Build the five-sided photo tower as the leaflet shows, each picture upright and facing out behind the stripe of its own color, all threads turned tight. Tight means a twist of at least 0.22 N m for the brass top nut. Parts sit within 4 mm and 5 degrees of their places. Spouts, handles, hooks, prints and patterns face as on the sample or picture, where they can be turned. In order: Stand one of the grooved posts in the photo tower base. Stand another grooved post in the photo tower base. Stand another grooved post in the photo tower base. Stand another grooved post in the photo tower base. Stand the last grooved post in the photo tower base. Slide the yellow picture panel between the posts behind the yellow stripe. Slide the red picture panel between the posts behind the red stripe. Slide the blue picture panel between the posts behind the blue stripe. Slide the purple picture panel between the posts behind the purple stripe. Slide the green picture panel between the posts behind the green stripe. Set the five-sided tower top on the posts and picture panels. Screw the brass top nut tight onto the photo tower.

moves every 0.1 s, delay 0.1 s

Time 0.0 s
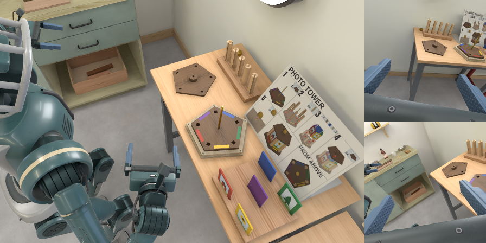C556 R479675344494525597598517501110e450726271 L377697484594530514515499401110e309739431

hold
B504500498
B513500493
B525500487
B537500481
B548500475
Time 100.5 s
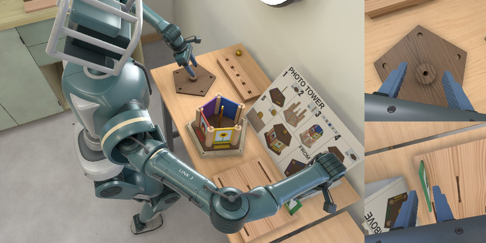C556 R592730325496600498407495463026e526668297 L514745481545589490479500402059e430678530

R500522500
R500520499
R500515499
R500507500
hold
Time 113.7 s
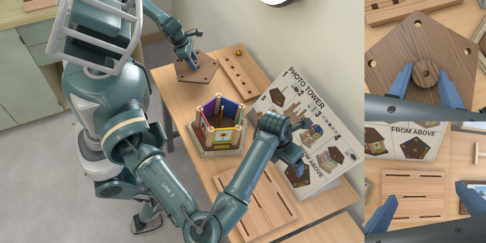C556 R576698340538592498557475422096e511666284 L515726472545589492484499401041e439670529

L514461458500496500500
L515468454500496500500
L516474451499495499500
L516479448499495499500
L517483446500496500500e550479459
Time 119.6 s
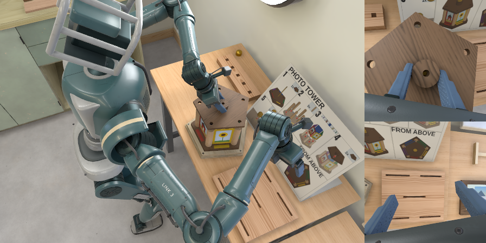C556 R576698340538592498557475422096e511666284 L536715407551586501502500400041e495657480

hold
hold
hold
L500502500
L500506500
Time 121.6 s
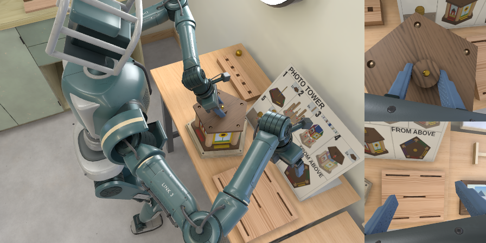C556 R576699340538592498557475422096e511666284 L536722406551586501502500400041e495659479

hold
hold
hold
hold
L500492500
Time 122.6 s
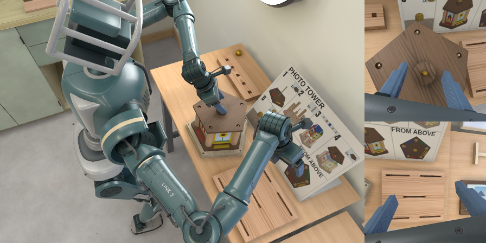C556 R576698340538592498557475422096e511666284 L536712408551586500502499400056e493654483

L516503549500497500500
L517511555501496499497
L517515558501495499500e479509535
L518516558501495500500e478509533
L518516558501495500500e479512529
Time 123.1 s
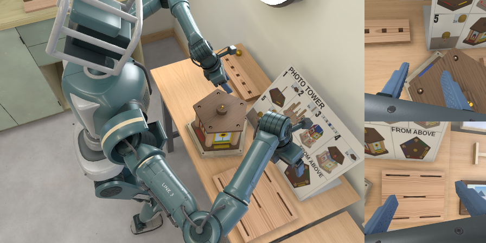C556 R576699340538592498557475422096e511666284 L545715436552586504509500400053e482659502

L518515558501494499496e480512525
L517515557501494499500e481510521
L518515558501494499500
L518515558501493499500
L517515558500493498500
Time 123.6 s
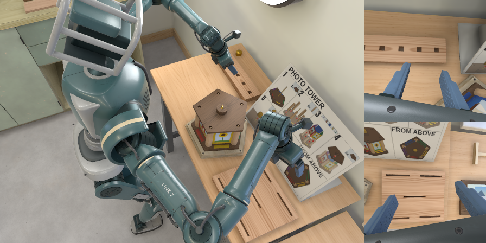C556 R576698340538592498557475422096e511666284 L555724467552585511519501402049e472665513

L517515557500494498500
L517515557501494499500
L518515557501494499500e495507504
L518515557501495498500
L517514557501495498500
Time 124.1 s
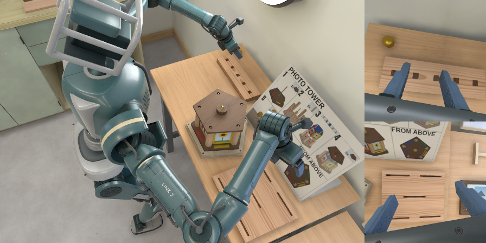C556 R576698340538592498557475422096e511666284 L565732498552584517531500405049e468671517

L516515556501496499500
L515518550500497499500
L513520541500498499500
L508520523
L504518507
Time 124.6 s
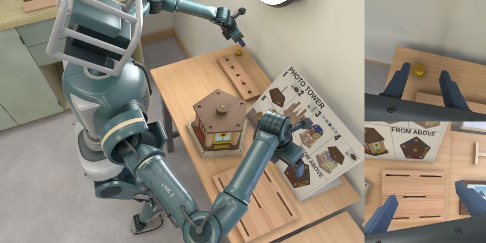C556 R576698341538592498557475422096e511666284 L573742524552583520536500407049e471679515

L501511500
hold
hold
hold
L501505499500502500500
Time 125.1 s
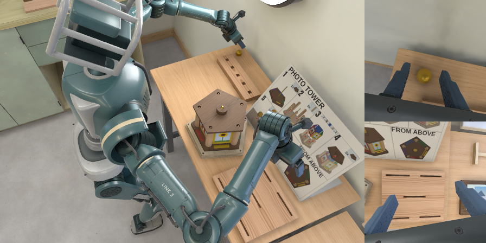C556 R576698340538592498557475422096e511666284 L574745525553582520536500407049e472681514

L501509498500506500500
L501516497500511500500
L502520497500513500500
L501523497500510500500
L501522498500505500500
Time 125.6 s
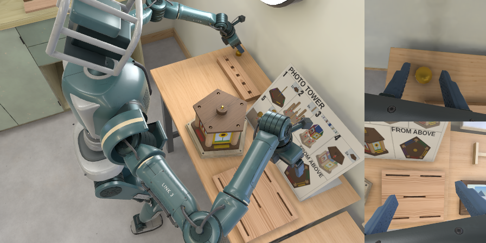C556 R576698340538592498557475422096e511666284 L574754523556582511520500402049e472687513

L500518499
L500513500
L500507500
L500502500
hold
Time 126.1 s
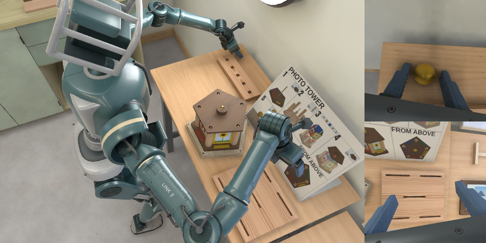C556 R576698340538592498557475422096e511666284 L575760523556582510519500402049e473690512

L500500500500500500475
hold
L500500500
hold
hold
hold
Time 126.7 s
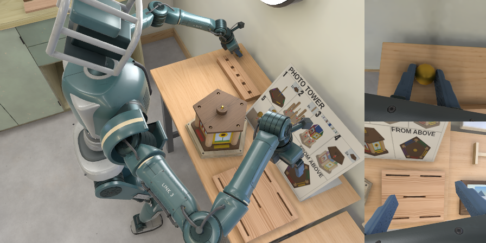C556 R576698340538592498557475422096e511666284 L575760523556582510519500402031e473690512

hold
L500500500500500500490
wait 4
L500492500
L500484499
L499475496500501500500
L496472488
L492471473500503501500e491478510
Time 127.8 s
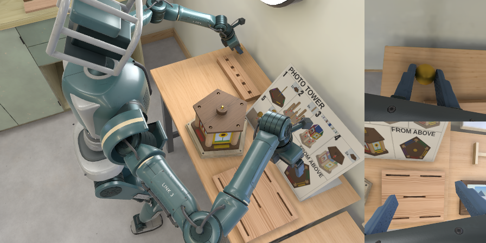C556 R576698340538592498557475422096e511666284 L574751521556582510518500402031e470685515

L488474458500504501500e491477509
L485477450500505501500e490480508
L483479447499507501500e493484506
L483481446499508501500
L484480446500508501500
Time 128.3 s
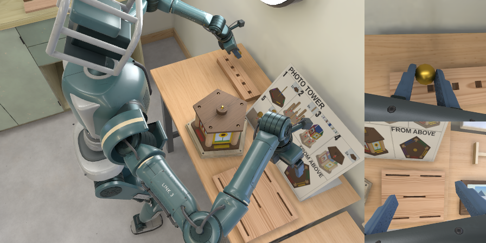C556 R576698340538592498557475422096e511666284 L565739495555583504507500400031e466675518

L484480446500509501500
L484480445499510501500
L484480446499510500500
L484480446499510500500e508486493
L484479445500510500500
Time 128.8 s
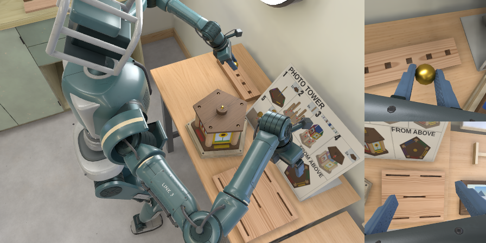C556 R576699341538592498557475422096e511666284 L556728466554584494489500401031e468669516

L483480445500509500500
L483480445499509500500
L483480446499509500500
L483479446500509499500
L483479446500508499500e519484478
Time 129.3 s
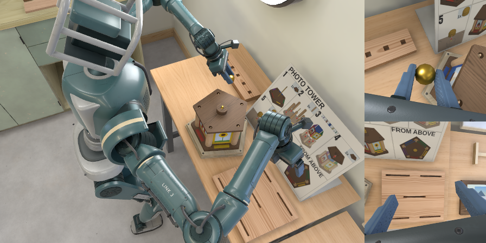C556 R576698340538592498557475422096e511666284 L546717437553583485472501404031e477663508

L483480446499507499500e520483474
L484481447499507499500e520485471
L485485451499505500500e519488470
L486489457499504500500
L491499472
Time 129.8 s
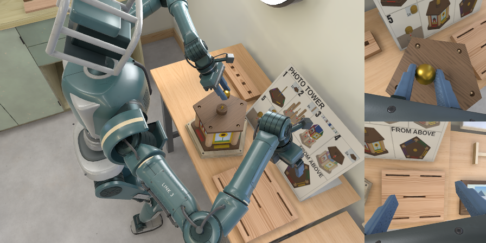C556 R576699340538592498557475422096e511666284 L537708410552583479462500407031e487655494

L496507486
L498508495
L499503498
hold
hold
L500504501
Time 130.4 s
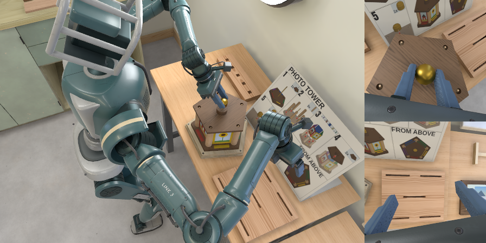C556 R576698340538592498557475422096e511666284 L536710406552583478462500408031e489656491

L500508500
L500510500
L500509500
L500508500
L499507500
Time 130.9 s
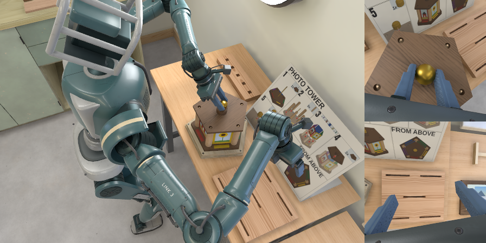C556 R576698340538592498557475422096e511666284 L536715406552583478462500408031e490659491

L500505501500500500500
hold
hold
L500503501
L500501501500500500512
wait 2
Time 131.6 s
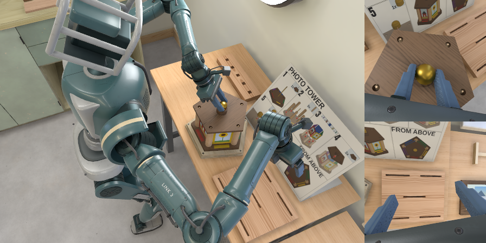C556 R576699340538592498557475422096e511666284 L536715406552582479461500408037e490659491

L500500500
L500500500500498501500
L500500500501490505500
L500500500502479510500
L499500500502469514500e512489468
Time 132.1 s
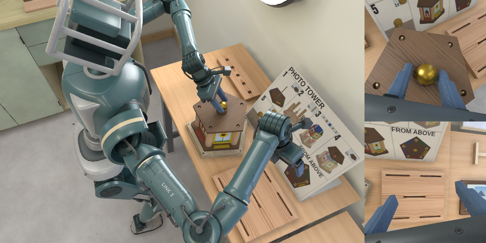C556 R576698341538592498557475422096e511666284 L536715406550585485471500404043e492658486

L499500501501463517500
L499501501498459519500
L498501501495456520500
L498501500493457518500
L498501500491460516500
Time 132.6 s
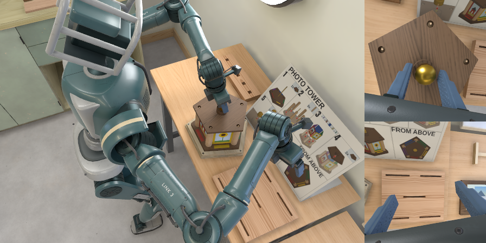C556 R576698340538592498557475422096e511666284 L536715407519598509544500410043e498658471

L499501500490467512500
L500500500491474508500
L500500500495485504500
hold
hold
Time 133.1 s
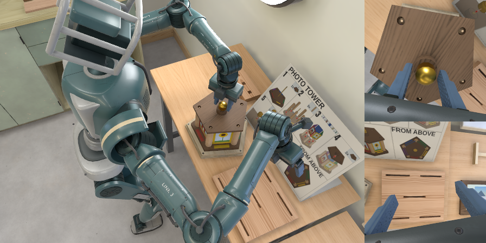C556 R576698341538592498557475422096e511666284 L535716407499600499580500440043e498661472

hold
L500500500500500500482
hold
hold
hold
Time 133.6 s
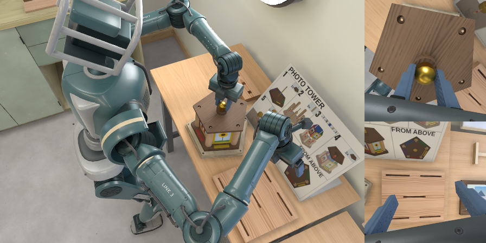C556 R576699340538592498557475422096e511666284 L535716406499600499580500440031e498661472

L500500500500503500500
L500500500500514500500
L500500500500528500490
L499500500500541500500
L499500500500550500500
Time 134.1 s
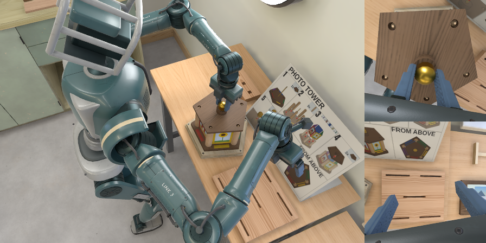C556 R576699340538592498557475422096e511666284 L535716406499600499552500415031e498662472

L499501500500554500500
L499501500500555499500
L499501500500555499500
L499501500500555500500
L499501501500555500500
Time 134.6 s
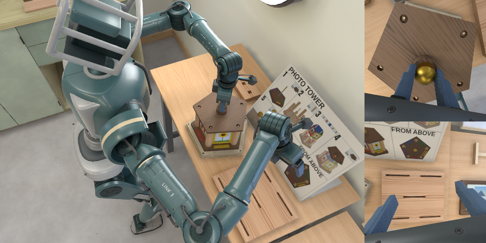C556 R576699340538592498557475422096e511666284 L535716406499600499454499411031e499665473

L499501501500555500500
L499501501500555499500
L499501501500555499500
L499501501500555500500
L500501501500555500500
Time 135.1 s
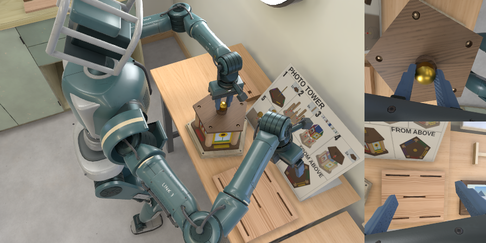C556 R576699340538592498557475422096e511666284 L535716406499600499400499493031e499667473

L500501501500556499500
L500501501500555499500
L500501501500555499500
L500501500500555499500
L500501500500555499500
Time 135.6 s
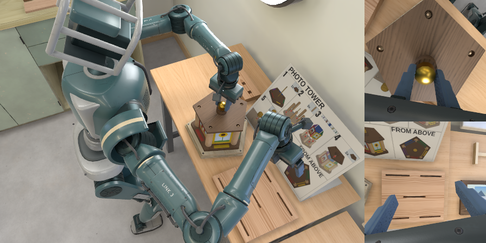C556 R576699340538592498557475422096e511666284 L535716406499600499443500582031e499668472

L500501500500555499500
L500501500499555499500
L500501500499555500500
L500501500499555500500
L500501500499554500500
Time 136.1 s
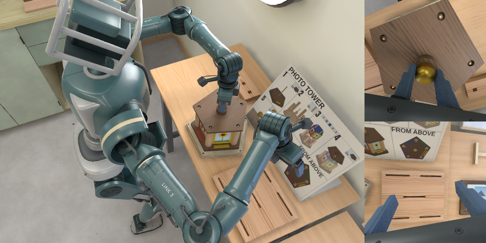C556 R576698340538592498557475422096e511666284 L535716406499600500541500591031e499669472

L500501500499546500500
L500501500499536500500
L499501500499520500500
hold
L499501500500501501500
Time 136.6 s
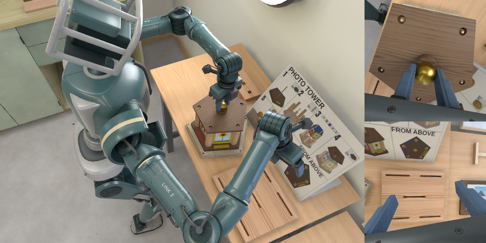C556 R576699340538592498557475422096e511666284 L535716406500600500582501558031e499670472

hold
hold
L499501500500500500510
L499501500500500500509
hold
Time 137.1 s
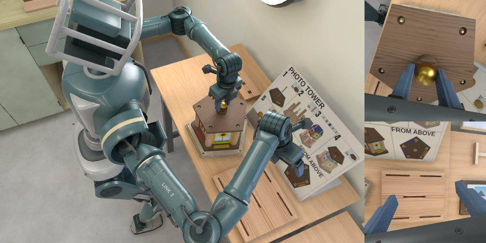C556 R576698340538592498557475422096e511666284 L535716406500600500582500557040e499670472

L501500500
L501500500500496501500
L500500500500480500500
L500500500500462500500
L500500500500451500500
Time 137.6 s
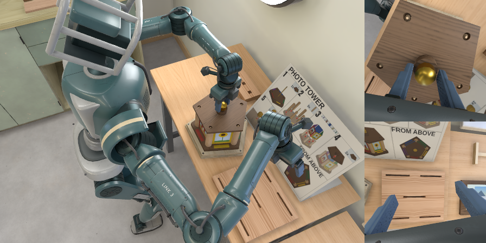C556 R576698340538592498557475422096e511666284 L535716407499600500562501578040e499669472

L500500500500447500500
L500500500500445500500
L500500500500444500500
L500500500500445500500
L500500500500445500500
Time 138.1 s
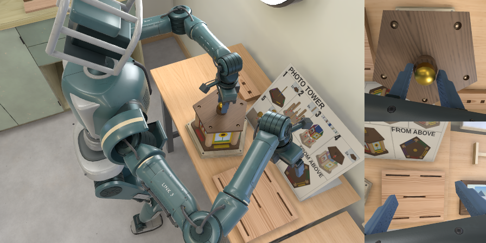C556 R576698340538592498557475422096e511666284 L535716406499600500466500594040e499668472

L500500500500444500500
L500499500500444500500
L500499500500445500500
L500500500500445500500
L500501500500444500500
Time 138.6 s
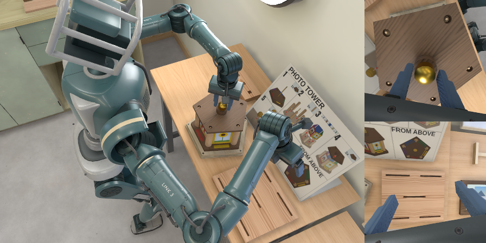C556 R576698340538592498557475422096e511666284 L535716406499600499402499519040e499667472

L500500500500444500500
L500500500500445500500
L500500500500445500500
L500500500500444500500
L500499500500444500500
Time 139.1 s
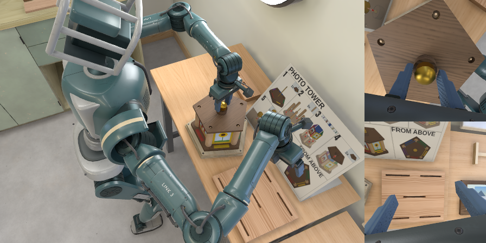C556 R576698340538592498557475422096e511666284 L535716406499600499434499424040e499665473

L500500500500445500500
L500500500500445500500
L500500500500445500500
L501500500500444500500
L500500500500444500500
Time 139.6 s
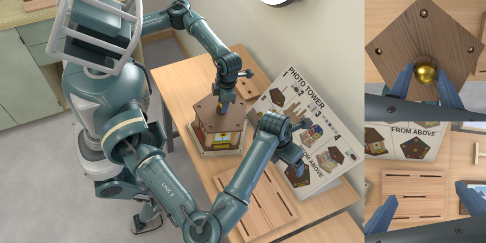C556 R576698340538592498557475422096e511666284 L535716406500600499532500405040e498663473

L500500500500445500500
L500500500500445500500
L500499500500444500500
L500500500500444501500
L500500500499447501500
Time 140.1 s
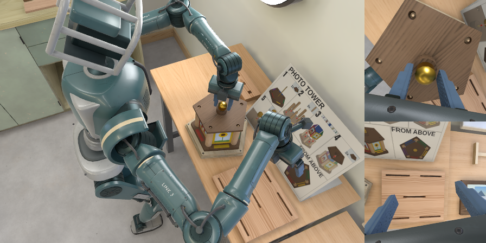C556 R576698340538592498557475422096e511666284 L535716406499600500598501479040e498660472

L500500500500460500500
L500500500500474500500
L500500500500480500500
L499499499500482500500e493469492
L500499499500484500500e484441480
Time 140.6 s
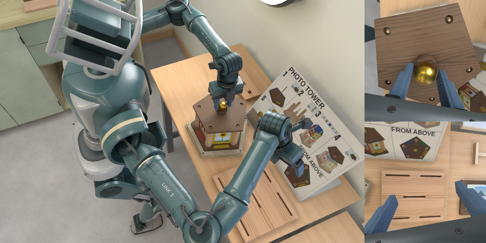C556 R576699341538592498557475422096e511666284 L535716406499600500595501533040e496653471

L502497500500489499500e486455482
L502498501
hold
hold
L499500500500500500485
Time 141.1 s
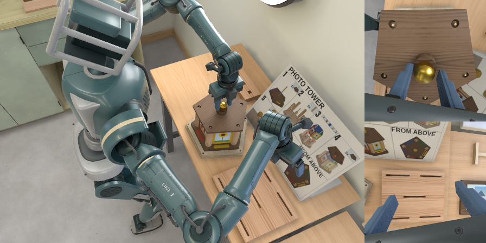C556 R576698341538592498557475422096e511666284 L535716407499600500591501542040e493642466

hold
L500500500
hold
L501500500500505500500
L501500500500521500500
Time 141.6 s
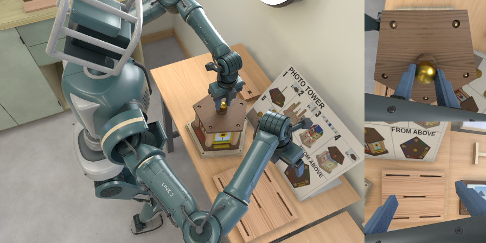C556 R576698340538592498557475422096e511666284 L535716407499600500592501540032e493642466

L501500500500538500490
L501500500500549500500
L501501500500554500500
L501501500500555500500
L501501500501555499500
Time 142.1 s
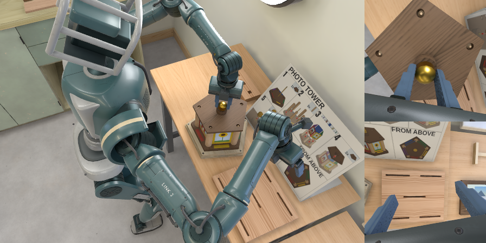C556 R576698340538592498557475422096e511666284 L535716406499600499589501455032e495648469

L501501500501556499500
L501501500500556499500
L501501500500555499500
L501501500500555499500
L501501500500556499500
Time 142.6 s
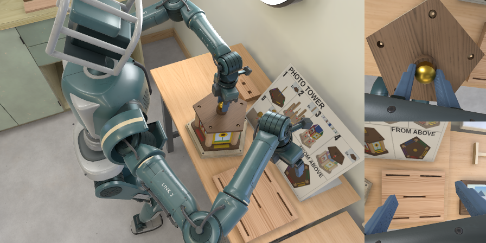C556 R576698340538592498557475422096e511666284 L535716406499600499506499400032e496654471

L501502500500556499500
L501502500500555499500
L500502500500555499500
L500502500500556499500
L500502500500556499500
